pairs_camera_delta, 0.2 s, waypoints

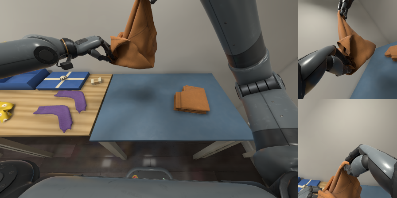R -4 -335 307, -72 18 67, 16 -90 41, 0, tips 17 44 121, 24 57 125, 6 54 124, -13 50 121. L -175 -189 454, 41 20 89, -56 82 8, 0, tips 15 -39 124, 24 -50 125, 6 -54 126, -13 -48 121. Base. Head 2 50. Camera 1300, 0 -64 -77

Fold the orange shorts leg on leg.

R: position x=+2 y=-1 z=-2 rotation rx=+0.2 ry=-0.3 rz=+0.3 thumb thumb_x=+4 thumb_y=+25 thumb_z=-13 index index_x=-2 index_y=-18 index_z=-9 middle middle_x=+0 middle_y=-10 middle_z=-5 ring ring_x=+0 ring_y=+1 ring_z=+0 | L: position x=-1 y=+2 z=+3 rotation rx=-0.5 ry=-0.4 rz=+0.1 thumb thumb_x=+7 thumb_y=-38 thumb_z=-20 index index_x=-2 index_y=+22 index_z=-11 middle middle_x=+0 middle_y=+13 middle_z=-7 ring ring_x=+0 ring_y=+0 ring_z=-1 | base forward=+0 left=+0 turn_left=+0.0 | head pan=-0.3 tilt=-0.1
